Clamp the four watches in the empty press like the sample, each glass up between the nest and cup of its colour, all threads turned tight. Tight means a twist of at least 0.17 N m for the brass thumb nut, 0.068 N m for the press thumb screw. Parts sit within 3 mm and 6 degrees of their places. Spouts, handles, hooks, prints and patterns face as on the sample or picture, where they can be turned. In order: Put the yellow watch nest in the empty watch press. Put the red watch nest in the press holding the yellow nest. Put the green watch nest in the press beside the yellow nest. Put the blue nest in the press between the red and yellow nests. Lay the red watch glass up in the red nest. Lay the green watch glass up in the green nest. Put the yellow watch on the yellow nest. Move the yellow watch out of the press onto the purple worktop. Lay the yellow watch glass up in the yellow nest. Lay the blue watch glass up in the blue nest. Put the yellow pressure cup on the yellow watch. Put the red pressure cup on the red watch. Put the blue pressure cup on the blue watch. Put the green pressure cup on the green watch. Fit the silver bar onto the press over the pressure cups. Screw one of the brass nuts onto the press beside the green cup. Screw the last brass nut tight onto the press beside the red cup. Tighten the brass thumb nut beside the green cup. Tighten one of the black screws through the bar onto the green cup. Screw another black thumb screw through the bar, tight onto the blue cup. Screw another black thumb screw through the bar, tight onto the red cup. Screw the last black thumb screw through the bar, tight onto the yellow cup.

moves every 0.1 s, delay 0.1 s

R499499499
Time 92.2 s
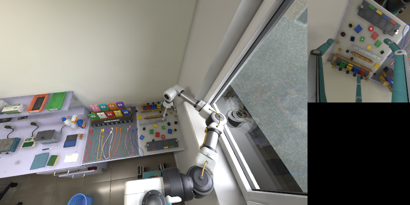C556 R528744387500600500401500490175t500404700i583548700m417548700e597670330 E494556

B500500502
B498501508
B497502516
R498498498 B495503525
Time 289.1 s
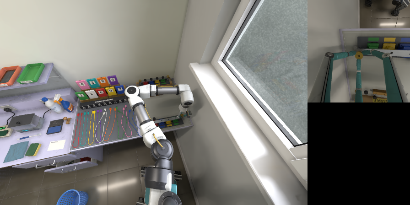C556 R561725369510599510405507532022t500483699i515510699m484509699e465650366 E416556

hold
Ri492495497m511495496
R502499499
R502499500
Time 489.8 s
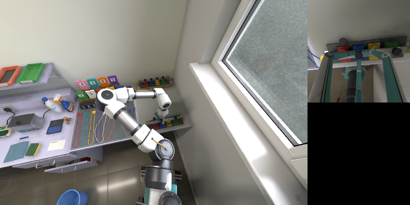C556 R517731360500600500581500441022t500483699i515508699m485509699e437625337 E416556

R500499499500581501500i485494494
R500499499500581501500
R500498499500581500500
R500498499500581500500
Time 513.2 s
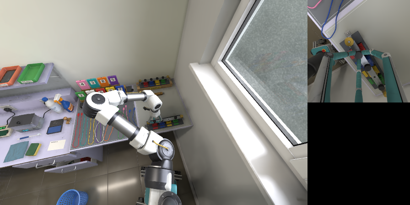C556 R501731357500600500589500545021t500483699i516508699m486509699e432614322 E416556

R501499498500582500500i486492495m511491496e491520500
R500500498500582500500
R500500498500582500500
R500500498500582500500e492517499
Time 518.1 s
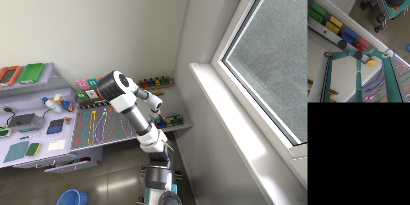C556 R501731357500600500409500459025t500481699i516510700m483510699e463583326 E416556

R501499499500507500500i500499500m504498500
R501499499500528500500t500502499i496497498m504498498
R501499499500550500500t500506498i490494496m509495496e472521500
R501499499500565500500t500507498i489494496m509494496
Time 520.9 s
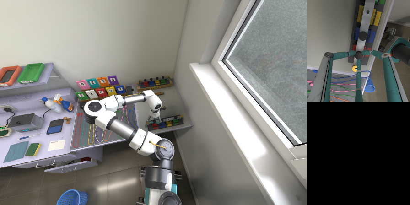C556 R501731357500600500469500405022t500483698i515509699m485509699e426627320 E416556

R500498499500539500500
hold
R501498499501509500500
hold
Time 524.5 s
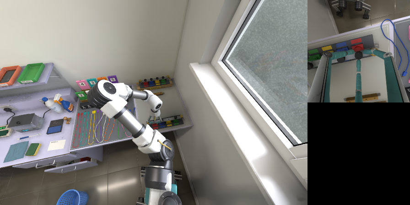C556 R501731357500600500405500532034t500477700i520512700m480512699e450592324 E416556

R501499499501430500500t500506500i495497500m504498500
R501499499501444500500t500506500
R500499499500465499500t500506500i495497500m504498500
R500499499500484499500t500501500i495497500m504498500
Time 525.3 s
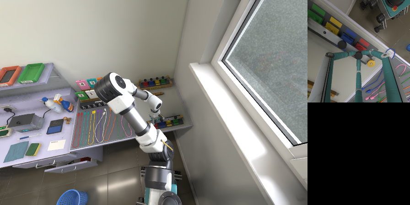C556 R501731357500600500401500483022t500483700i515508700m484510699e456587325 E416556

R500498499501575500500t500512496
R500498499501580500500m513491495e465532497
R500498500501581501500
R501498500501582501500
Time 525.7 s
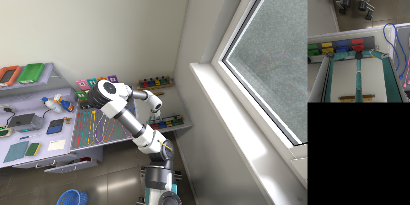C556 R501731357501600500420500561021t500484699i514508699m484510699e445596323 E416556

R501498500500582501500
R501498500500583501500e477531500
R501498500500583501500
R501498499500583500500e484527500
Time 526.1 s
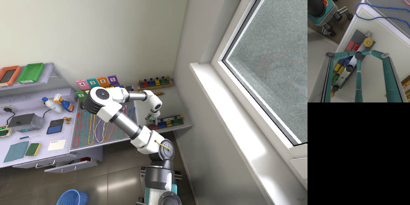C556 R501731357500600500497500600021t500484699i514508699m484510699e438606322 E416556

R502498499500583500500
R502498499500583500500
R502498499501583500500e487523499
R502498499501583500500
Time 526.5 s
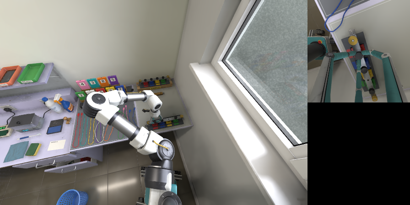C556 R501731357500600500576500565021t500484699i514508699m484510699e433613321 E416556

R502498498500583500500
R502498498500583501500i485493495m512490496e492520502
R501498498500583501500
R501498498500583501500e492516500
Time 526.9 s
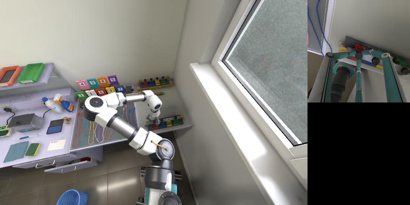C556 R501731357500600500598500482021t500484699i514508699m484509699e429619321 E416556

R501498498500583500500
R501498498500583500500e493515499
R501498498500583500500
R500498498500583500500
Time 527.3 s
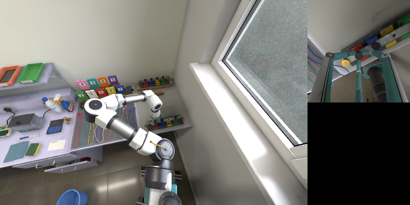C556 R502731357500600500548500412021t500484699i515508699m484509699e427624320 E416556

R500498498500583500500e495512499
R500498498500581501500
R500498498501571501500
R500498498501557501500
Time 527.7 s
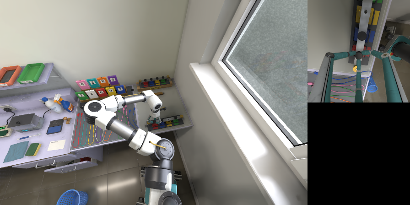C556 R501731357500600500464500407021t500484699i515508699m484509699e426627320 E416556

R500498499500536500500
R500498499500519500500
hold
hold
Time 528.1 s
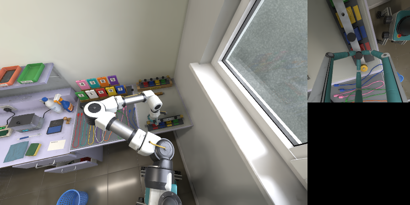C556 R501731357500600500437500422021t500484699i515508699m484509699e425629320 E416556

hold
Rt500511497i484494495m512491495
Rt500508497i488496496m509493496
R500498499500499500500t500503499i496499499m503498499
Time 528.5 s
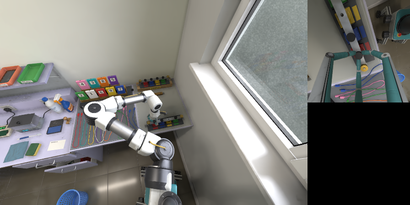C556 R501731357500600500437500423021t500483699i515508700m484509699e425629320 E416556

R500498499500496500500t500499500i501500500m499500500
R500498499500488500500t500499500i501501500m499501500
R500498499500477500500t500499500i502501500m498501500
R501498499500460500500t500498500i502501500m498501500
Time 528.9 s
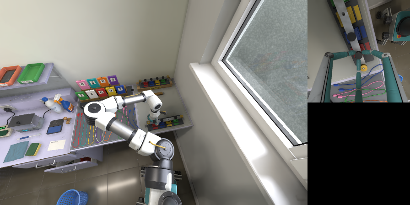C556 R501731357500600500444500417026t500481700i517509700m483510699e425629320 E416556

R501499499500444500500t500496500i504502500m496502500e505492504
R501499499500434500500t500496500i503502500m498502500
R501499499500429500500
R501499499500428500500
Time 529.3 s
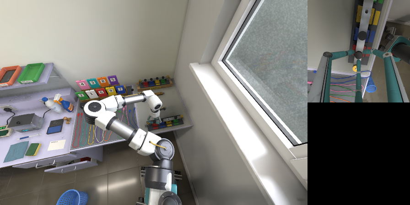C556 R501731357500600500505500400034t500477700i520511700m480512699e426626320 E416556

R501499499500427500500e505489503
R501499499500427500500
R501499499500426500500
R501499499500426500500e505488502
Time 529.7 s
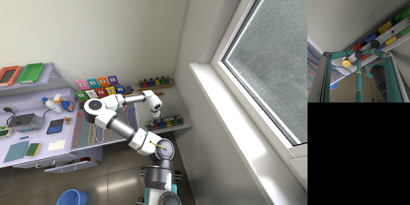C556 R501732357500600500574500433034t500476700i520511700m480512699e428623321 E416556

R500499499500428500500t500503500i496498500m502498500
R501498499500437500500t500506500i495497500m504497500
R501498499500450500500i495497500
R501499499500469500500t500506500i495497500m504498500
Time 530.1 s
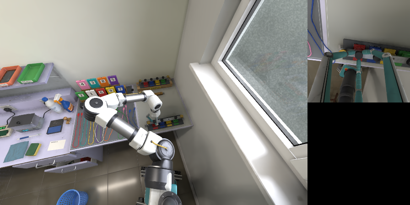C556 R501731357500600500600500497025t500481700i516509700m483509699e430618321 E416556

R501499499500486500500t500502500i499499499m504498500
R501499498500506500500t500502499i497498498m502499499
R501499498500523500500t500506498i492495497m507496498e500504502
R501499499501542500500t500509497i488493496m510495496
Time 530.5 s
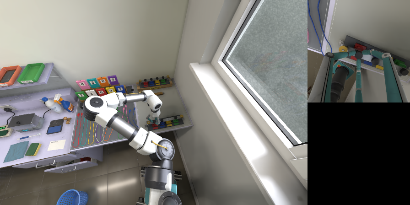C556 R501731357500600500600500501023t500482700i516509700m485509699e430618321 E416556

R501499499501558500500m509494497
R501499499501568500500
R501498499500573501500e495514502
R501498499500574501500t500509497i488493496m509494497
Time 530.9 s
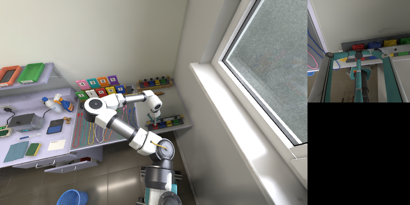C556 R502731357500600500580500439022t500483699i515509700m485509699e428622320 E416556

R501498499500575501500t500510497i487492495m511493496
R501498499500575500500t500511497i485492495m512492496e496513501
R501498499500573500500t500511496i485491494m513492495
R501498499500564500500
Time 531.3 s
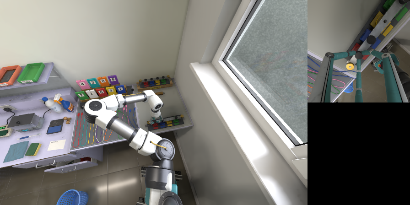C556 R502731357500600500512500401021t500483699i515509699m485509699e427625320 E416556

R501499499500551500500
R500498499500533500500t500509497i487492496m511493496
R500498498501518500500t500508498i489494497m508494497
hold
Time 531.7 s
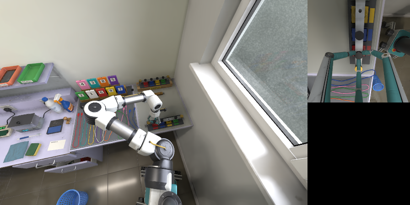C556 R501731357500600500468500405022t500483699i515509700m485509699e426628320 E416556

Rt500508498
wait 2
R501498499t500506498i492495497m506496498
Rt500502499i497498499m502499499
Rt500499500i501500500m499500500
Rt500499500i501501500m499501500
Rt500498500i502501500m498501500
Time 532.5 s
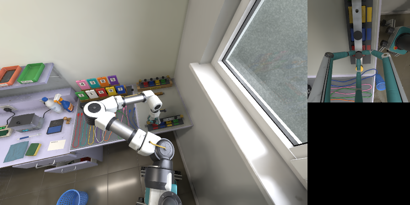C556 R501731357500600500465501406027t500480699i517510700m483510699e426628320 E416556

Rt500498500i502501500m498501500
Rt500496500i504503500m497502500
Ri503502500m497502500
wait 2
R501499499500498500500
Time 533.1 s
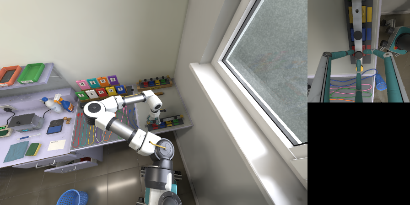C556 R501731357500600500465501406034t500477699i520512700m480512699e426628320 E416556

R501499499500489500500
R501499499500476500500
R501499499500457500500e504492504
R501499499500442500500
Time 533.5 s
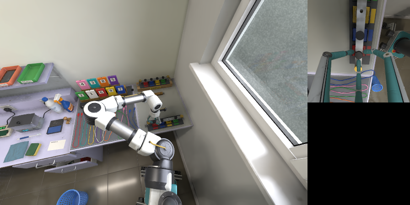C556 R502731357500600500486500401034t500477699i520512700m480512699e426627320 E416556

R501499499500431500500
R501499499500427500500
R500499499500425500500e504489502
R500499499500424500500
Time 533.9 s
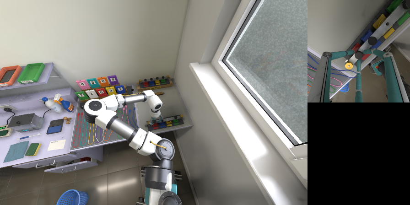C556 R502731357500600500557500418034t500477699i520512700m480512699e428623321 E416556

R501499499500424500500
R501499499500424500500e506487503
R501499499500424500500
R501498499500425500500
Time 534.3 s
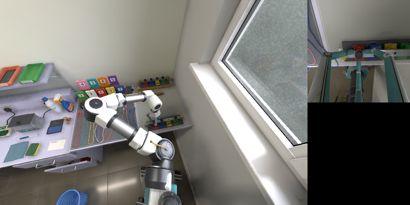C556 R501731357500600500599500485034t500477699i520512700m480512699e429619321 E416556

R501499499500435500500e506486502
R501499499500448500500t500503500i496498499m502499500
R501499499500466500500t500505500i494497499m504498500
Rt500505500
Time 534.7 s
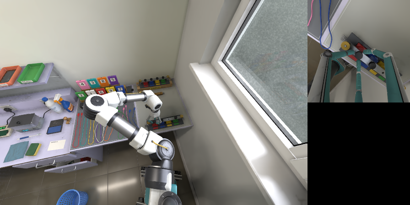C556 R501731357500600500589500546029t500479699i517510699m481511699e432615322 E416556

Rt500505500i496497500m504498500
Rt500505500i501500500m504498500
Rt500500499m504498500
Rt500507498i491494497m508495497
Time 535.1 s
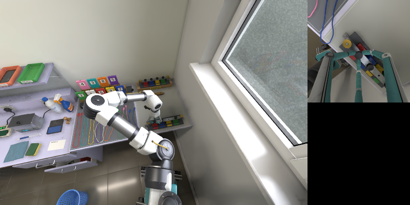C556 R501731357500600500586500551024t500482699i517510699m484509700e432614322 E416556

R501499499t500513495i483490494m515491494
Ri485491495
Rt500514495i484491494m516491493
Rt500513496
hold
Ri484490494
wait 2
R501498499501518500500
R501498499501537500500
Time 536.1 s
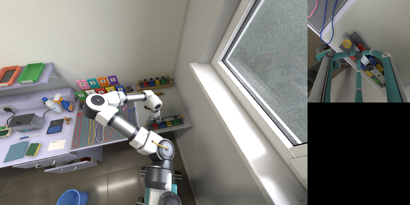C556 R501731357500600500586500551021t500484699i515509699m485509699e432615322 E416556

R501498499500552500500
R501498499500558500500e495514501
R501498499500560500500
R501498499500558500500i483491494m515489494
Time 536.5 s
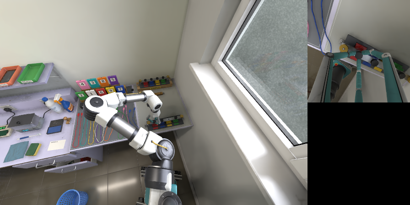C556 R501731357500600500600500501021t500484699i515508699m486509699e430619321 E416556

R501498499500543500500
R501498499500526500500t500514496i480493493m515487494
Rt500516495i477492492m517485492
Rt500518494i475491490m519484491
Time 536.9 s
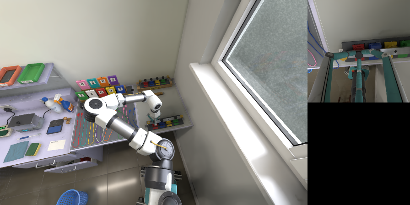C556 R501731357500600500591500458021t500484699i516507699m486510699e428621321 E416556

Ri473490489m520483490
hold
R501498499501503500500m519482490
R501498499501520500500
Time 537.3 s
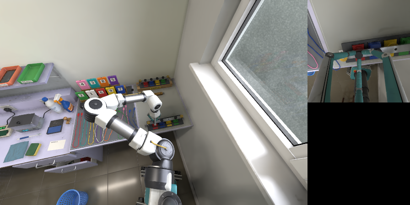C556 R501731357500600500590500456021t500484699i516508699m487509699e428621321 E416556

R501498499500535501500
R501498499500535501500
Ri472493489m516479490
Ri470496489m514477491
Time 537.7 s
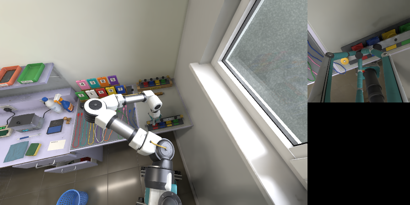C556 R501731357500600500572500430021t500484699i518504699m490512698e428623321 E416556

R502498500i469497489m512475491
Ri468498489m511474491
hold
Rt500514496i479494493m512486494
Rt500505499i492500498m503493498
Rt500499500i500501500m499500500
Rt500499500i501501500m498500500
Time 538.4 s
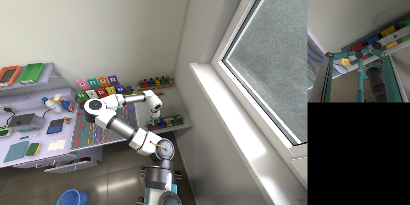C556 R501731357500600500570500428023t500483699i519504699m490513699e428623321 E416556

Rt500498500i501501500m498500500
Rt500498500i502502500m498500500
Rt500496500i503502500m497500500
hold
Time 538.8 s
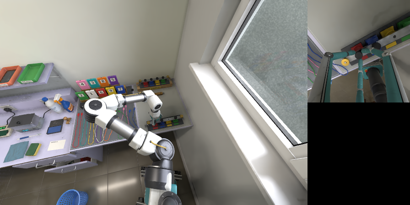C556 R501731357500600500569500428028t500480699i521506699m487514699e428623321 E416556

Rt500498500i501501500m498500500
Ri500503500m496499500
Rt500499500i499504500m496498500
Ri499504500m496498500
hold
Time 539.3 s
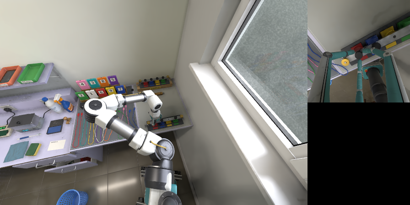C556 R501731357500600500569500428033t500477699i521510699m482513699e428623321 E416556

hold
R501497499t500499500i500501500m498500500
R500494500500498500500
R498489503500490500500i500501500e500493496
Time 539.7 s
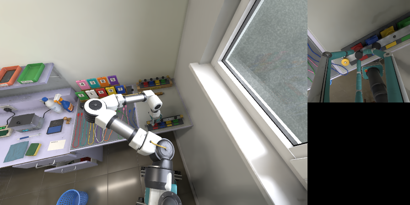C556 R501731357500600500569500428035t500476699i521511699m479512699e428623321 E416556

R494485510501478500500e500489493
R485481524501460500500e501485491
R477479538502444500500e502485492
R468478551503433499500e504484493
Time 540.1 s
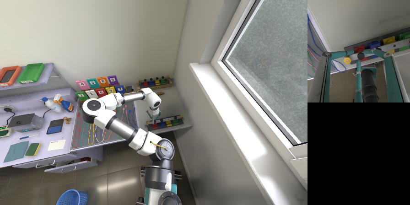C556 R497726364500600501590501456036t500476699i521512699m479512699e428619318 E416556

R463479559503428499500e506486499
R460483563504425498500e509487505
R459488565504425498500e511491513
R459493566504424498500e512493518
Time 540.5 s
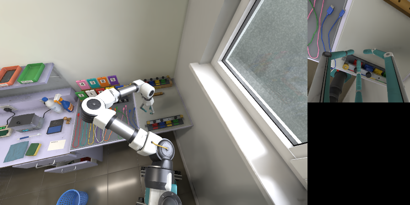C556 R485721383500600503594499533036t500476699i521512699m479512699e430614318 E416556

R459495567504424497500e513498523
R459497566504424496500e515500527
R459498566505425496500e516503530
R459501566505425496500e518506534
